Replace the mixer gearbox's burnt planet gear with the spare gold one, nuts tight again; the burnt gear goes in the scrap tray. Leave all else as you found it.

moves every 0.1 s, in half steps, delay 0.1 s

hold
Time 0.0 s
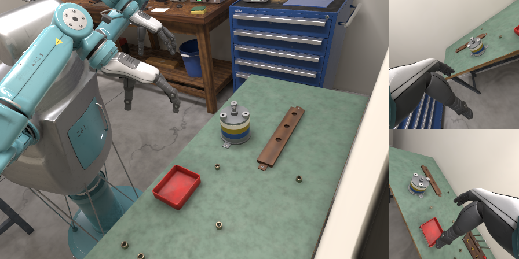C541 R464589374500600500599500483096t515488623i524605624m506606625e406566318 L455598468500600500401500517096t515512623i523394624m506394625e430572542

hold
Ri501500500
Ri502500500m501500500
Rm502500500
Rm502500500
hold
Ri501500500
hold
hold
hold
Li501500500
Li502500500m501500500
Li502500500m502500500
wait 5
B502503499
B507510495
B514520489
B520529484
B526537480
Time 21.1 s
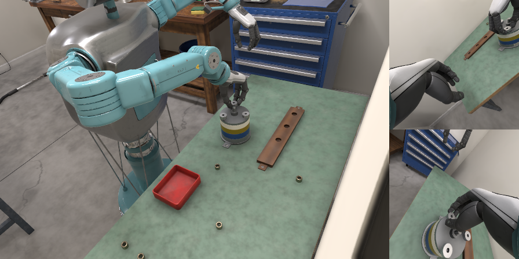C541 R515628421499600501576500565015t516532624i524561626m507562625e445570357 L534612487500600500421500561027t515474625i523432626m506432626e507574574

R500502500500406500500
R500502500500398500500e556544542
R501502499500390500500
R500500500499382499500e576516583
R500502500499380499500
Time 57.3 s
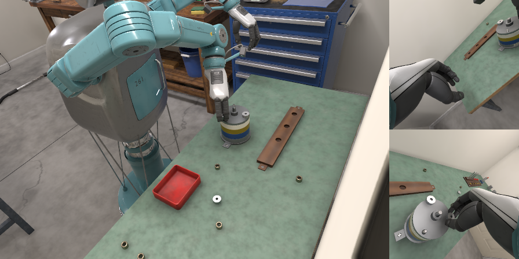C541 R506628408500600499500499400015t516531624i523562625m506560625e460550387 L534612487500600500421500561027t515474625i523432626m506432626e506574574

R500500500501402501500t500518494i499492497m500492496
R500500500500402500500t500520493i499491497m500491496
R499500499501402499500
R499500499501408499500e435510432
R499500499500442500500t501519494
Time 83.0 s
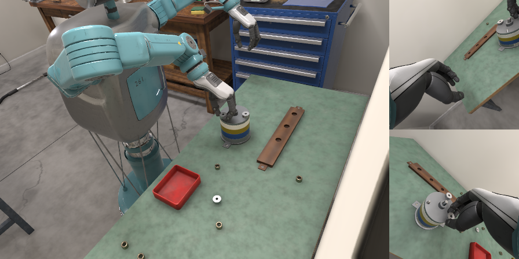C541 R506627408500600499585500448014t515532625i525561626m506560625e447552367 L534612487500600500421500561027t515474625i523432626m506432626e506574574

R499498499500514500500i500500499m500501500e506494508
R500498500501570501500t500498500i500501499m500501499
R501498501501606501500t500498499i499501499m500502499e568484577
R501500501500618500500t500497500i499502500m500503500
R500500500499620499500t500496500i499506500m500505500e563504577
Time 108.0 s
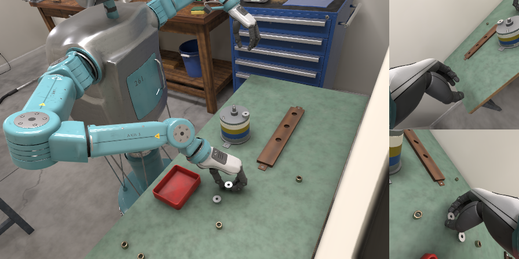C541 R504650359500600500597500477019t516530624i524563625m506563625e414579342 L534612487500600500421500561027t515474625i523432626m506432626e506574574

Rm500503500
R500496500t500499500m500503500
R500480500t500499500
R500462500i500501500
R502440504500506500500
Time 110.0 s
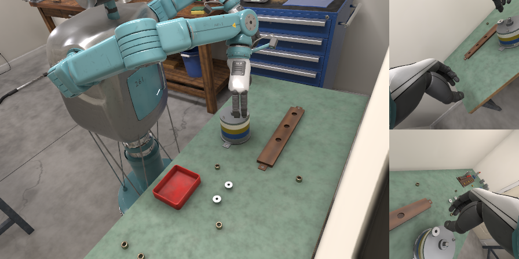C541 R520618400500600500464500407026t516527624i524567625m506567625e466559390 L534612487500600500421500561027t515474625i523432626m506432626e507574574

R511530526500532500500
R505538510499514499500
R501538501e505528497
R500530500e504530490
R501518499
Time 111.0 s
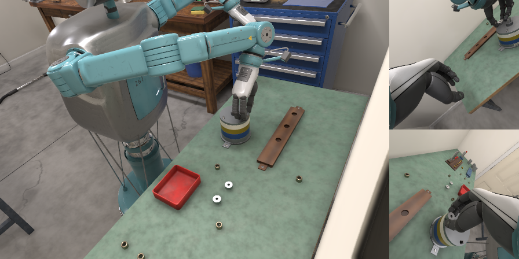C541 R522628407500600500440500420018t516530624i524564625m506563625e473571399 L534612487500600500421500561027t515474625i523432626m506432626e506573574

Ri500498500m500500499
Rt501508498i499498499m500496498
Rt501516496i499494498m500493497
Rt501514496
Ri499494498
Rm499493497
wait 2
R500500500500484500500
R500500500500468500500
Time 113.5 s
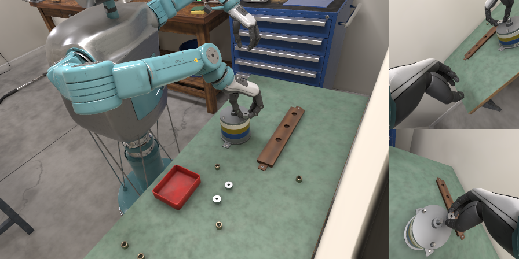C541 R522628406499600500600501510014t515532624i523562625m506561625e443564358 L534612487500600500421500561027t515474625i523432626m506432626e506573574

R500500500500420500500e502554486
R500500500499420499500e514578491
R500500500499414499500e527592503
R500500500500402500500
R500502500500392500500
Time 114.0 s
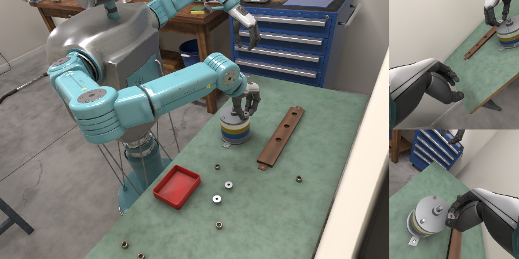C541 R522628406500600500567500574014t515532624i523562625m506560625e444580355 L534612487500600500421500561027t515474625i523432626m506432626e506574574

R500502500500388500500
R500500500500404500500t500518494
R499500501499446499500
R497500500499482499500
hold
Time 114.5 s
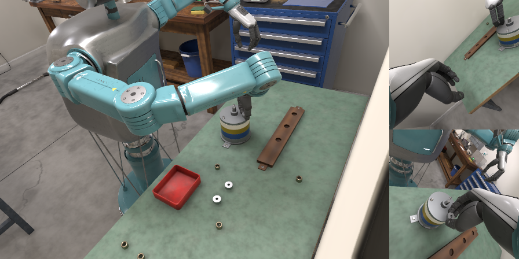C541 R523628406500600501492499600014t515532624i523561625m506560625e460587369 L534612487500600500421500561027t515474625i523432626m506432626e506574574

hold
R500498500t500516495i500494498m500492497
R500496500497508500500t500507498i500497499m500497499
R499488499497548500500t500499500i500501500m500501500
R499480499497592500500t500499500
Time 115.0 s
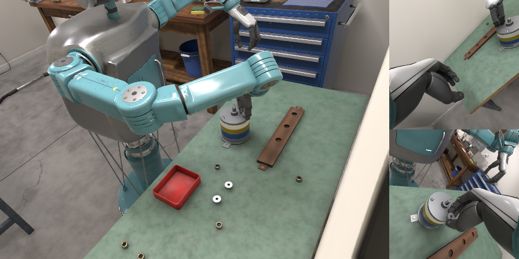C541 R523628406500600501492499600015t514531624i524561625m506561625e460587369 L534612487500600500421500561027t515474625i523432626m506432626e506574574

R499478499499608499500t500499500i499502500m500502500e421472430
R499486499499608499500t500498500i499502500m500502500e432452447
R500492500501600499500t501496500i500504500m500505500e446446465
R499496501501592499500
R499498501501588499500
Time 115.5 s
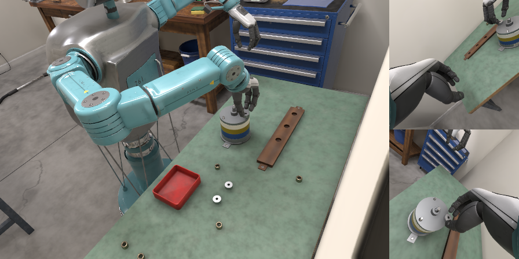C541 R522624406499600499572501569021t514528624i523565625m506564625e444578355 L534612487500600500421500561027t515474625i523432626m506432626e506573574

R499500501501590499500e498452509
R501500501501592499500
R501500501500598500500
R501500501501608501500e550472547
R501498501501616499500
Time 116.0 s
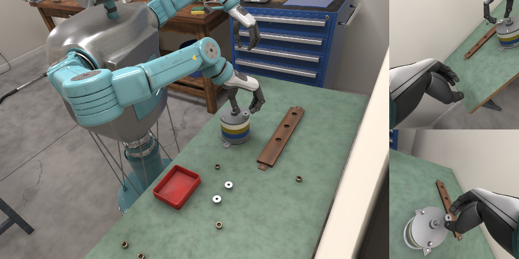C541 R522624407499600500600501494025t515527624i523567625m506567625e445568358 L534612487500600500421500561027t515474625i523432626m506432626e506573574

R501498501500618500500i500501500e570476578
R501498501500620500500
R500500500500620500500
R500502500499620501500e560510589
R500502503499618501500e551496596
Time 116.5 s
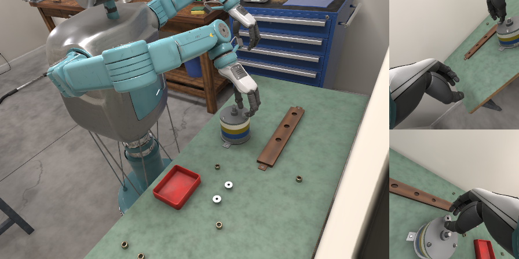C541 R522624407501600501544501410026t515526624i523567625m506567625e461564376 L534612487500600500421500561027t515474625i523432626m506432626e506573574

R500506503499618501500e543498597
R501514501500618500500
R501518501500596500500t500505500i500497500m500495500
R500520500500552500500
R500512500i500497500m500495500
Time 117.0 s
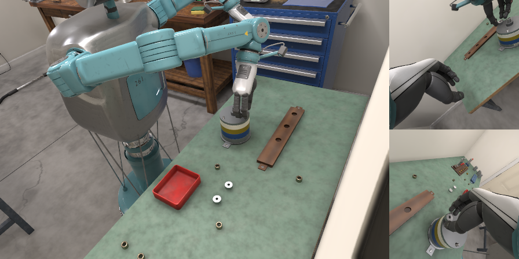C541 R523626407500600500446500416024t515527624i523567625m506566625e472569398 L534612487500600500421500561027t515474625i523432626m506432626e506573574

Rt500504500i500497500m500498500
Rt500499500i500497500m500501500
R501502499t500500499i500501501m500499500
Rt500505499i500499500m500496499
Rt501510498i500497499m500494498
Rt501507499i500498499m500496499
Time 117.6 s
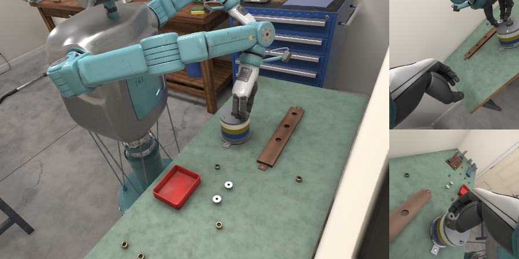C541 R522628407500600500440500420017t515531624i524564626m506562625e473571399 L534612487500600500421500561027t515474625i523432626m506432626e506573574

R500500500500478500500
R500500500500434500500m500496498e481458470
R501500499500398500500t500508498i499497499m500495498e466440448
R500500497500384500500
R500500497500382500500t500510497i499496499m500494498
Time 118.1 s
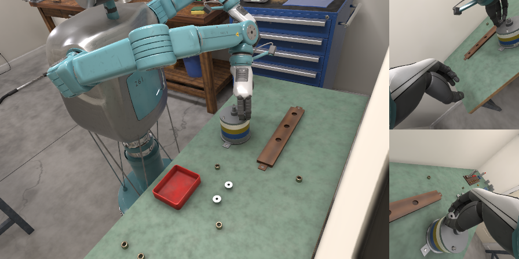C541 R522628407500600500488500401016t516532624i523563625m506562625e469564393 L534612487500600500421500561027t515474625i523432626m506432626e506574574

R500498500500380500500t500511497
R500500500500380500500t500512496
R501500499500382500500m500494497e434496412
R501500499503382500500i500496499
R500500500503382500500e429516421
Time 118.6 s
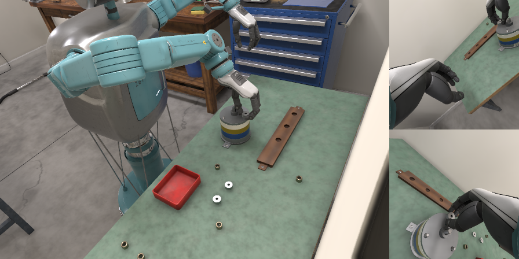C541 R522628407500600500582500443015t516532624i523563625m507561625e455559372 L534612487500600500421500561027t515474625i523432626m506432626e506574574

R500500500500388500500
R500498500500402500500
R500498500501414499500
R501500501501418499500
R501500501500420500500
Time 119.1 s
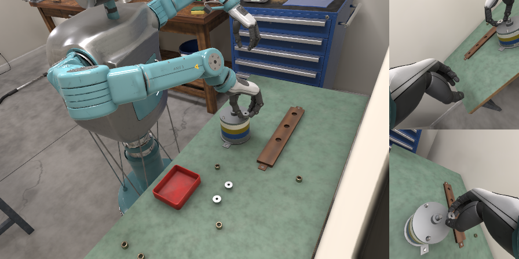C541 R522628406500600500596500529015t516533624i524563625m507562625e442565357 L534612487500600500421500561027t515474625i523432626m506432626e506574574

R501498501500420500500e511570491
R501498501500414500500e526596501
R500500500500402500500e547588523
R500500500500392500500
R499500501499386499500
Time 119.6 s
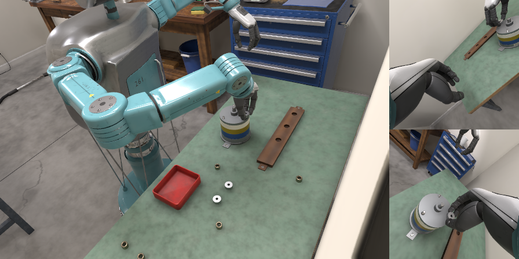C541 R522628406499600500546500589015t516533624i524563625m507562625e447583356 L534612487500600500421500561027t515474625i523432626m506432626e506574574

R499498501500400500500t500507498i499498499m500496498
R499496501500442500500t500501500i500499500m500499500
R499492501499498499500t500499500i500501500m500501500
R497484500497558500500t500499500i500502500m500502500e456486453
R499480499497598500500t500499500i500503500m500502500e431476430
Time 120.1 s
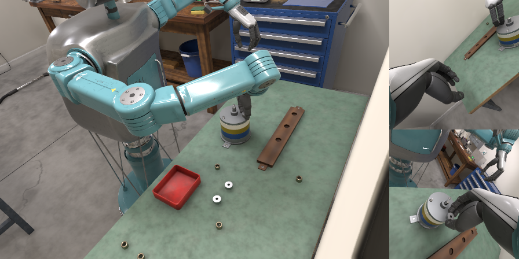C541 R523627406500600500501500600018t515530624i524564625m507563625e459587368 L534612487500600500421500561027t515474625i523432626m506432626e506574574

R499484499500608500500t500498500i500503500m500503500e427470435
R500490500501606499500t500497500m500503500e438460453
R499494501501598499500t500497500e451450470
R497498503501592499500
R499500501501590499500m500501500
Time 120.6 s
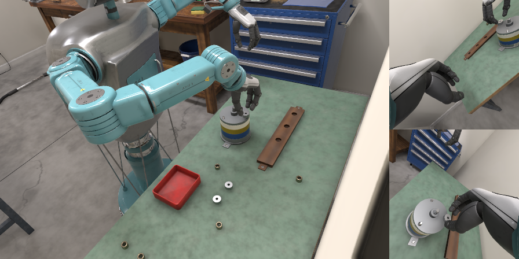C541 R522624406500600499580501560025t515527624i524567625m507566625e443577354 L534612487500600500421500561027t515474625i523432626m506432626e506574574

R500500500503590500500e501452511
R501500501501590501500
R501500501500600500500
R501500501500612500500e554468553
R501500501500618500500
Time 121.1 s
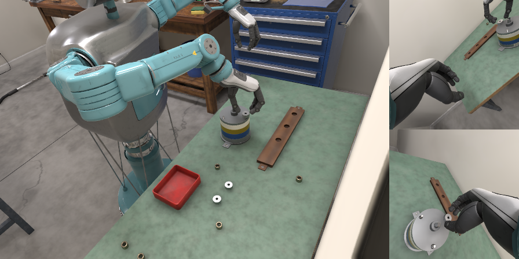C541 R522624407499600500598501478025t515527624i524567625m507567625e445567358 L534612487500600500421500561027t515474625i523432626m506432626e506573574

R501498501500620500500
R501500501500620500500e572494588
R500500500500620500500
R499502501499618501500e558504592
R499502501499618501500e550496598
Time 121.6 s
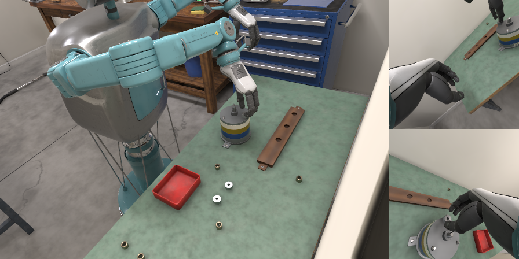C541 R522624406501600501527501404025t515527624i524567625m507567625e462563378 L534612487500600500421500561027t515474625i523432626m506432626e506574574

R500508503499618501500e543504597
R503516503500616500500t500501500m500499500e539542577
R501520501500584500500t500505500i500496500m500495500
R499518499500538500500
R499508499t500504500i500496500m500495500
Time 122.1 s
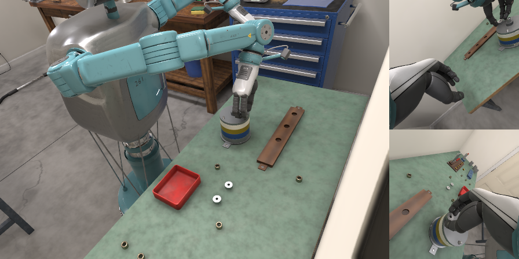C541 R523627407500600500441500420020t515529624i524565625m507564625e473570399 L534612487500600500421500561027t515474625i523432626m506432626e506573574

Rt500499500i500496500m500495500
Rt500501500i500501500m500499500
Rt500506499i500499500m499498499
Rt501512497i499497499m499496498
R500502500500486500500t501508498i499497499m500497498
R503502500500444500500t501508498e483466474
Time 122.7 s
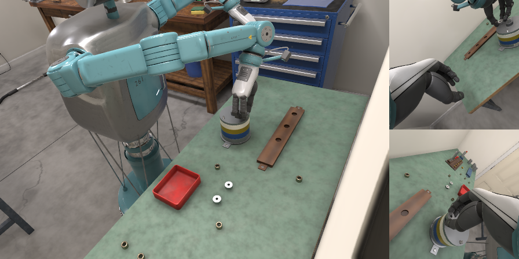C541 R522628407500600500441500419016t515532624i524563625m506562625e473570399 L534612487500600500421500561027t515474625i523432626m506432626e506573574

R501500499500404500500i500497499m500497499e467442452
R499500499500384500500t500508498i500496499m500495499
R499502499500380500500t500510497i499495499m500495498
R501502499500382500500t500511497m500494498
R501500499500382500500
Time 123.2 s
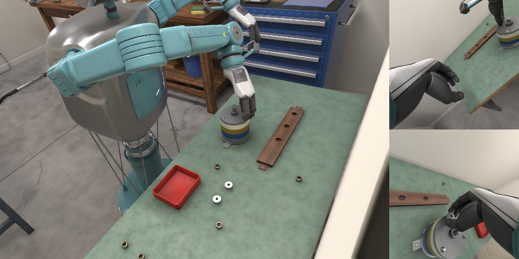C541 R522628407500600500527500404015t516532624i523563625m507561625e465560386 L534612487500600500421500561027t515474625i523432626m506432626e506573574

R500500500501382501500e435494413
R500502500503382500500
R500502500503382500500t500511496e430518419
R500500500500386500500
R500500500500400500500
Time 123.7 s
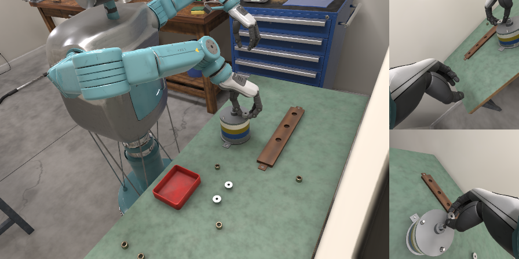C541 R522628406499600500597501478015t515532624i523563625m507561625e449560364 L534612486500600500421500561027t515474625i523432626m506432626e506574574

R500500500500412500500
R500500500500418500500
R500500500500420500500
R501500501500420500500e509566490
R501500501500416500500e523590499
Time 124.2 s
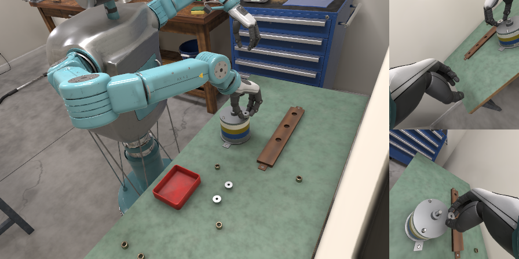C541 R522628406500600500585501553015t515532624i523563625m507561625e442569355 L534612487500600500421500561027t515474625i523432626m506432626e506574574

R500500500500406500500e541590517
R500502500500394500500
R500502500500386500500
R500500500500392500500t500508498i500497499m500496498
R500498500500434500500t500502500i500499500m500499500
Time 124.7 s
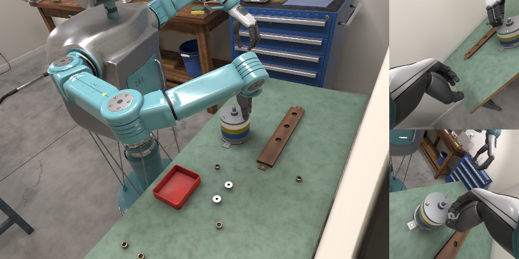C541 R523628406500600500511500599015t515532624i523562625m507561625e454586362 L534612487500600500421500561027t515474625i523432626m506432626e506574574

R499496501499486499500t500499500i500501500m500501500
R499488499496548499500t500499500i500502500m500502500e464486460
R499480499497594500500t500499500i500503500m500502500e431478430
R499480499500608500500t500498500i500503500m500503500e424472432
R499488499501606499500m500504500e433458449
